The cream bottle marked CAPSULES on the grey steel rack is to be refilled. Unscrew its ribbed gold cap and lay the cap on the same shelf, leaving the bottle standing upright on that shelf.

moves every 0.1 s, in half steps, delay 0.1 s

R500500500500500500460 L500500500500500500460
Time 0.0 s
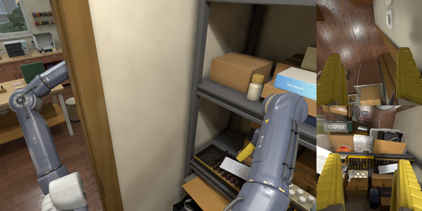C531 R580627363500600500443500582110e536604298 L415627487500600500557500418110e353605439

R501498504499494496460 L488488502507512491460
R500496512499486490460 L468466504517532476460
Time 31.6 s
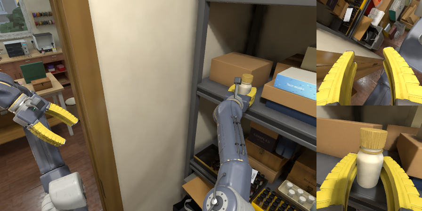C531 R595599454557500582582500443048e541618324 L421603385567574509476532408061e351609443

hold
hold
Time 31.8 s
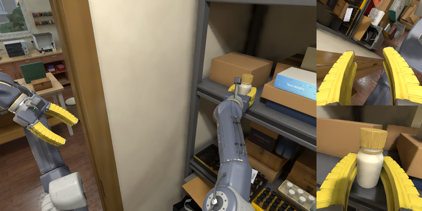C531 R595599454557500582582500443048e541618324 L421603385567574509476532408061e351609443

hold
hold
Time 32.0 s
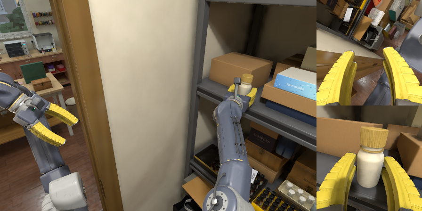C531 R595600454557500582582500443065e541618324 L421603385567574509476532408061e351609443

R500500500
R500496500
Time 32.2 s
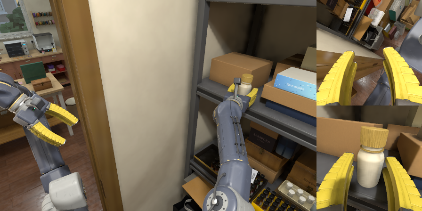C531 R595599454557500582582500443067e541618324 L421603385567574509476532408061e351609443

R500480500
R500460498
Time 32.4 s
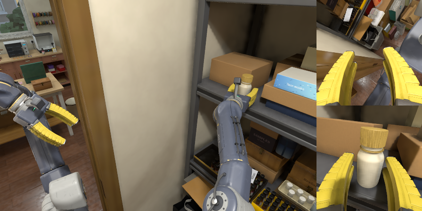C531 R595598454557500582582500443067e541618324 L421603385567574509476532408061e351609443

R498434498
R500418498502500498500
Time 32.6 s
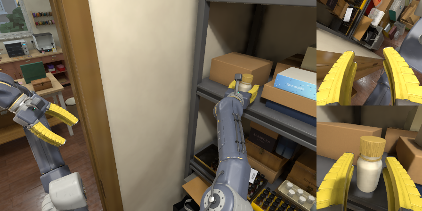C531 R595592454557500582582500443067e538616326 L421603385567574509476532408061e351609443

R498424498
R500446498
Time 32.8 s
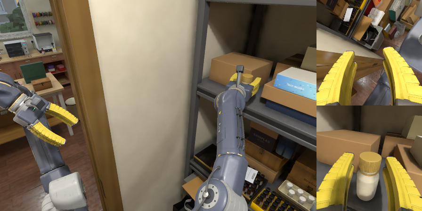C531 R595585454557499582582500443067e537616328 L421603385567574509476532408061e351609443

R500472498
hold
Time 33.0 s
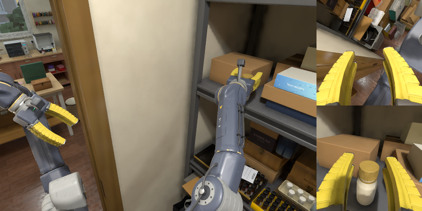C531 R594580454557499582582500443067e535615330 L421603385567574509476532408061e351609443

R500498500
R502498500502500500500
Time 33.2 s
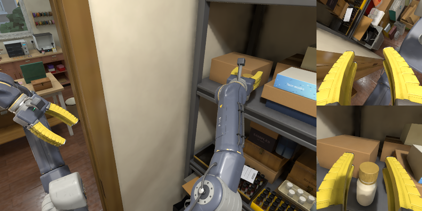C531 R594580454557499582582500443067e534615331 L421603385567574509476532408061e351609443

hold
hold
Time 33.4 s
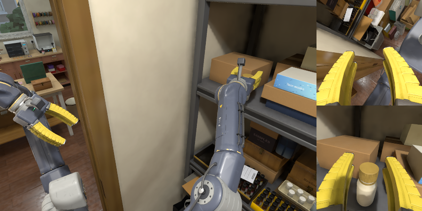C531 R594580454557498582582500443067e535615331 L421603385567574509476532408061e351609443

R500500500500500500468
hold
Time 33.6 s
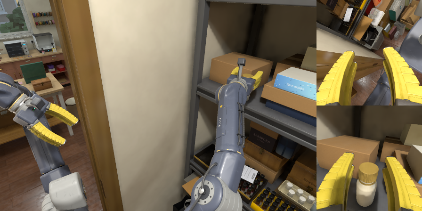C531 R595580454557498582582500443067e535615331 L421603385567574509476532408061e351609443

hold
hold
